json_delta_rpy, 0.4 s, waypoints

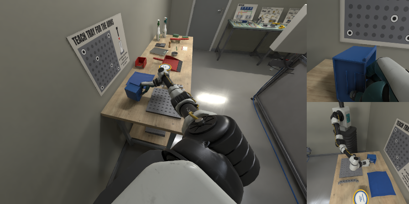R 532 -361 961, 0 68 -73, 84 39 37, 0, tips 16 41 124, 21 55 125, 2 50 125, -12 47 121, -28 49 110. Base. Head -43 50. Camera 49 -58 1542, 47 -43 -77, -68 -74 0

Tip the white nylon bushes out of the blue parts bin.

{"arm": {"position": {"x": -13.2, "y": 41.2, "z": -4.3}, "rotation": {"roll": 8.7, "pitch": 2.8, "yaw": 0.2}, "thumb": {"thumb_x": -1.0, "thumb_y": 31.3, "thumb_z": -17.1}, "index": {"index_x": -1.9, "index_y": -21.8, "index_z": -11.1}, "middle": {"middle_x": 2.7, "middle_y": -9.3, "middle_z": -5.0}, "ring": {"ring_x": 0.5, "ring_y": -2.5, "ring_z": -1.2}, "little": {"little_x": 0.1, "little_y": 0.0, "little_z": 0.0}}}
